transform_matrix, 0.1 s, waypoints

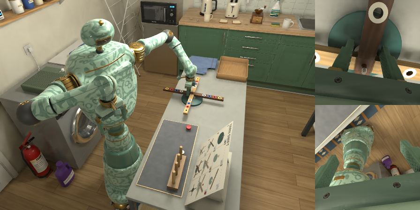R 371 -225 442, 0 0 -100, 0 -100 0, 110. L 193 578 69, -1 0 -100, -41 91 0, 46. Base. Camera 994 -567 1127, -54 54 -65, 72 69 -3
right matrix: 1.000 0.001 -0.002 0.371 0.001 -1.000 0.001 -0.225 -0.002 -0.001 -1.000 0.442; gripper: 0.110
left matrix: -0.911 -0.412 -0.013 0.193 -0.412 0.911 -0.004 0.578 0.013 0.001 -1.000 0.069; gripper: 0.046
base: 0.000 0.000 0.000

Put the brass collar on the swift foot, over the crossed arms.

right matrix: 1.000 0.001 -0.001 0.370 0.001 -1.000 0.000 -0.225 -0.001 0.000 -1.000 0.443
left matrix: -0.907 -0.421 -0.017 0.192 -0.421 0.907 0.008 0.578 0.012 0.015 -1.000 0.080
